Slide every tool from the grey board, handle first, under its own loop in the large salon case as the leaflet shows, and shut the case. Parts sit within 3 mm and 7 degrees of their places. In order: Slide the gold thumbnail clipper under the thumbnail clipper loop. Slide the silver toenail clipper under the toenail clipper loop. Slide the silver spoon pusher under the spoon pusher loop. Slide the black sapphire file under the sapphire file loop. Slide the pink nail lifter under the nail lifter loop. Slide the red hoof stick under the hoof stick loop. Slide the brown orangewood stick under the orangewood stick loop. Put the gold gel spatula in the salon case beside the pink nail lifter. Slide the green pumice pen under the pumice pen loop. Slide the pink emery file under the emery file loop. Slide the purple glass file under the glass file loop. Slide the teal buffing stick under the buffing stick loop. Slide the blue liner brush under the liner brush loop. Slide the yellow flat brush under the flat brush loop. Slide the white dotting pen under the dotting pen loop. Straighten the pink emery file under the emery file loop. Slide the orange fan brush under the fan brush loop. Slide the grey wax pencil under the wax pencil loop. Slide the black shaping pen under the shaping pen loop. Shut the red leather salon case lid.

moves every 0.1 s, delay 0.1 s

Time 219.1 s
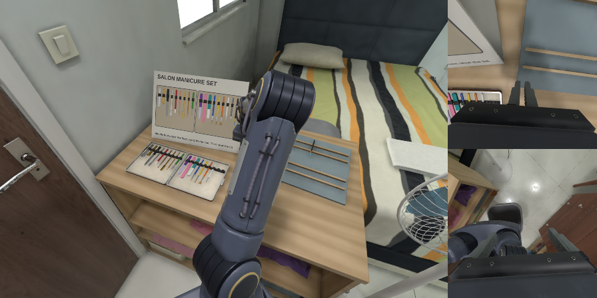C545 R587585197500600500539500408110e515537168 L527650400503600505591499459008e528549331 E567544

L550497521507502497500
L551498522507501497500
L550498521507501497500
L549498522507502497500
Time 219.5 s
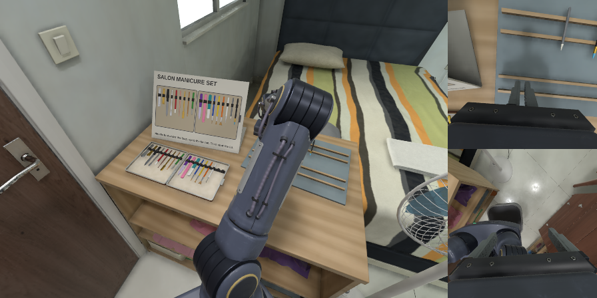C545 R587585197500600500539500408110e515537168 L546649408507599513590499457008e534553332 E567544

L550499522507502497500
L545500520507501497500
L538501517506501497500e518519504
L527501514504501498500e514516504
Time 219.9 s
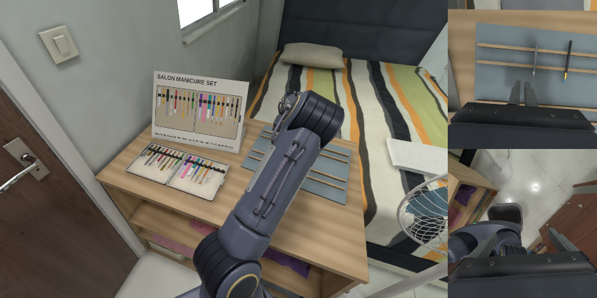C545 R587585197500600500539500408110e514537168 L566650417511597522589500455008e542560334 E567544

L517502509503501499500e509512504
L508502505502500499500e504506503
L503501501
hold
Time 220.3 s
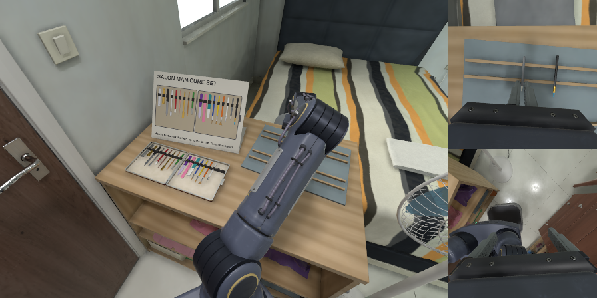C545 R586585197500600500539500408110e514537168 L574651421513596526589500454008e546565336 E567544

hold
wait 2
L499498499
hold
hold
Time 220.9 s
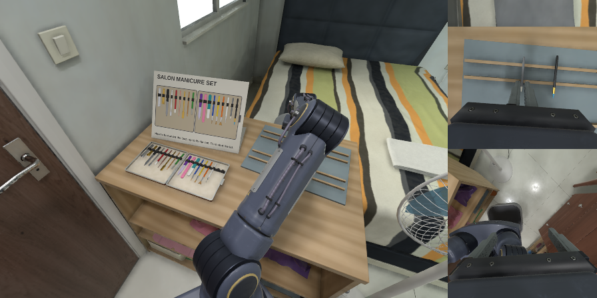C545 R587585197500600500539500408110e514537168 L574651421513595527589500455008e546565336 E567544

hold
L500505501500500500508
L500510501
L500511501
L500507500
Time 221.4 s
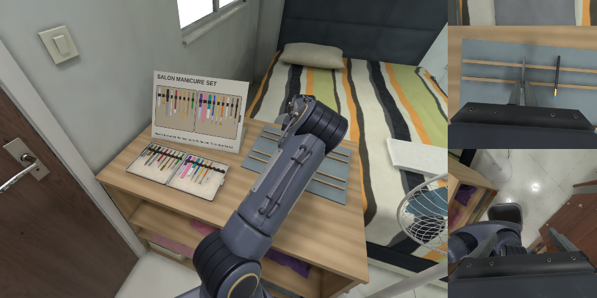C545 R587585197500600500539500408110e514537168 L574653422513596527589500455008e547567337 E567544

L500505500
L500505500
L499505500
L499505500
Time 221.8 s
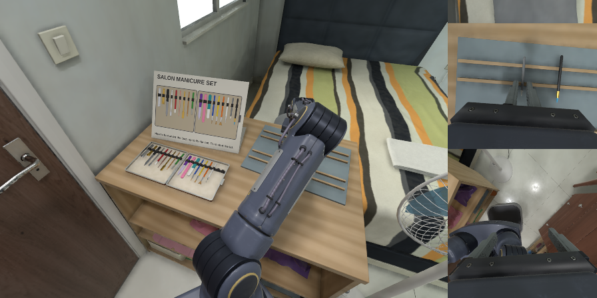C545 R587585197500600500539500408110e514537168 L574656422513596526589500455016e547568338 E567544

hold
hold
L500499499
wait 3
L499499499500500500484
hold
hold
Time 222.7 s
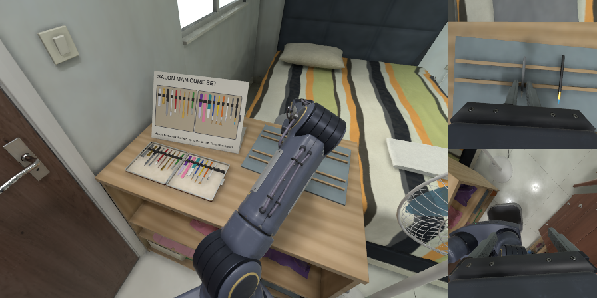C545 R587585197500600500539500408110e514537168 L575657422513596526589500455016e547569338 E567544

hold
hold
hold
L500495499
L500490499
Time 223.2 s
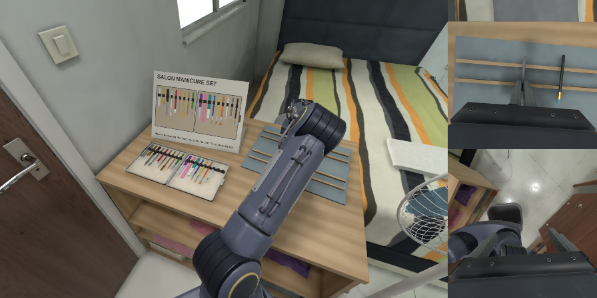C545 R587585197500600500539500408110e514537168 L574657422513596526589500455005e547569338 E567544

L495486496
L486487492500499500500
L475489485
L465491479499499500500
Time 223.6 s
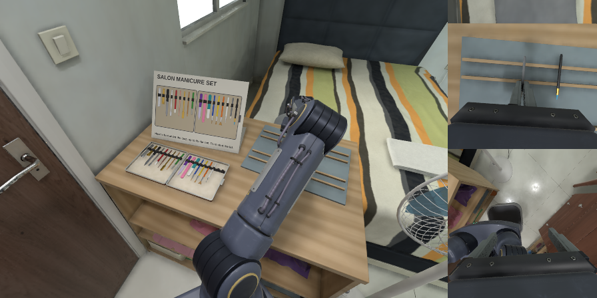C545 R587585197500600500539500408110e514537168 L572653421513596526589500455005e546565336 E567544

L458493475499499500500
L455495473e477472485
L455496472500499500500
L454497472499498500500
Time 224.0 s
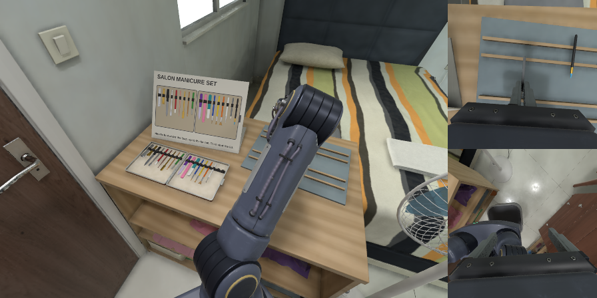C545 R587585197500600500539500408110e515537168 L557651412513596526590500456005e537553331 E567544

L452498472499498501500
L453498472
L454499472500499501500
L454500473499498500500
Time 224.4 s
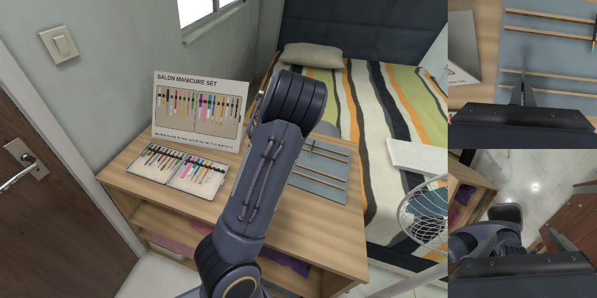C545 R587585197500600500539500408110e515537168 L538650400512596526591500458005e524544325 E567544

L453500472
L453500473
L453501472500499501500
L454502473500498501500
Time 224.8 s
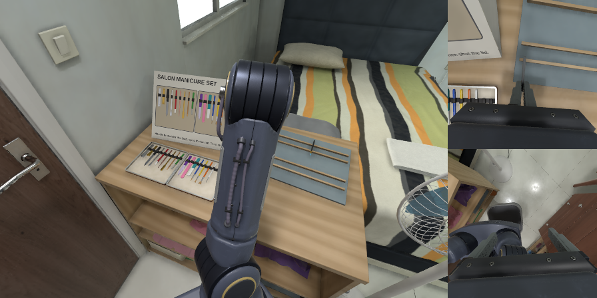C545 R587585197500600500539500408110e515537168 L519650389512596526591499459005e509538320 E567544

L454503472
L454504472499498500500
L456506474
L460507476e464501486
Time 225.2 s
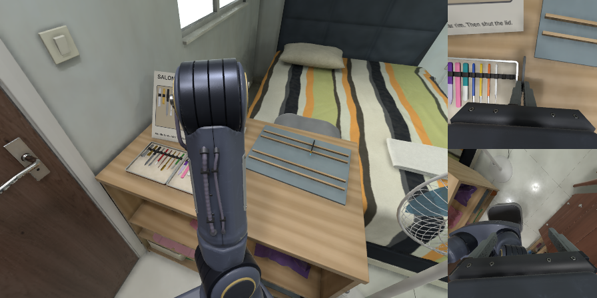C545 R587585197500600500539500408110e515537168 L501652378511596526592500461005e493535313 E567544

L469508481500499501500e474502490
L478510486e487502498
L486510492e498502505
L495510498e497504508
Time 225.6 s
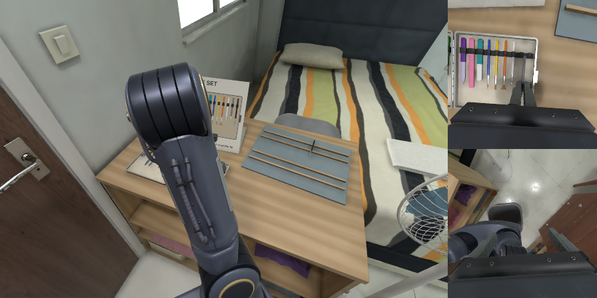C545 R587585197500600500539500408110e515537168 L487655370510596526593500463005e482535309 E567544

L499510499e496505509
L500507500e498503507
Le500501503
hold
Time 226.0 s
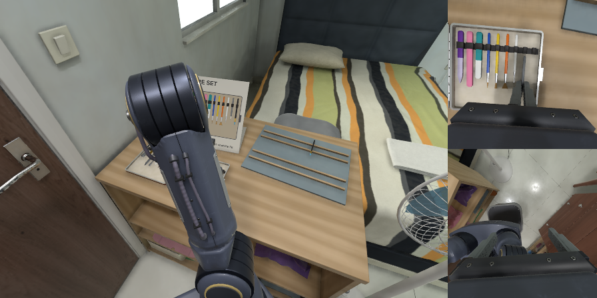C545 R587585197500600500539500408110e515537168 L486659369510596525593500462005e480537312 E567544

L500499499
hold
hold
hold
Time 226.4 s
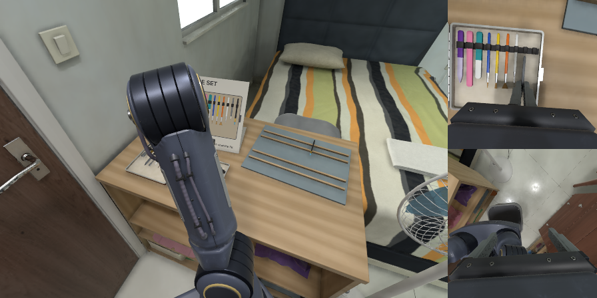C545 R587585197500600500539500408110e515537168 L486659369510596526593500463005e481537312 E567544

hold
L501500500
hold
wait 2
L500501500499499500500
